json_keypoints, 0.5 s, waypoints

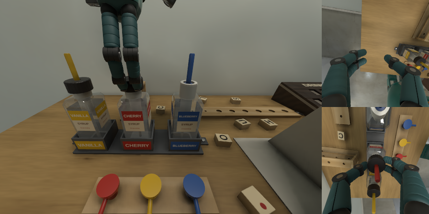R 392 54 166, -2 0 -100, -99 -10 2, 33, tips 0 -24 145, 12 25 146, -12 26 146. L 440 368 258, 0 0 -100, 8 -100 0, 40, tips 0 29 145, 12 -28 147, -12 -28 146. Base. Head 0 30. Camera 192 0 218, 87 0 -50, 0 -100 0
{"right": {"points": [395.0, 54.4, 285.6, 418.5, 57.0, 165.1, 366.0, 51.7, 166.2], "thumb": [0.0, -24.5, 144.9], "index": [11.5, 25.2, 146.5], "middle": [-11.5, 25.7, 146.1]}, "left": {"points": [440.1, 367.6, 378.2, 442.7, 337.7, 258.2, 438.1, 397.5, 258.2], "thumb": [0.0, 29.1, 145.4], "index": [11.5, -28.0, 146.7], "middle": [-11.5, -28.1, 146.5]}, "base": [0.0, 0.0, 0.000], "head": [0.000, 0.519]}

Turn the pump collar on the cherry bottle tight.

{"right": {"points": [394.1, 49.8, 285.6, 401.9, 36.9, 165.0, 381.6, 68.8, 166.2], "thumb": [0.0, -4.8, 137.5], "index": [11.5, 7.7, 140.9], "middle": [-11.5, 9.0, 141.2]}, "left": {"points": [440.3, 367.6, 378.4, 443.0, 337.5, 258.4, 438.4, 397.7, 258.3], "thumb": [0.0, 29.2, 145.3], "index": [11.5, -28.3, 146.8], "middle": [-11.5, -28.7, 146.4]}, "head": [-0.002, 0.519]}
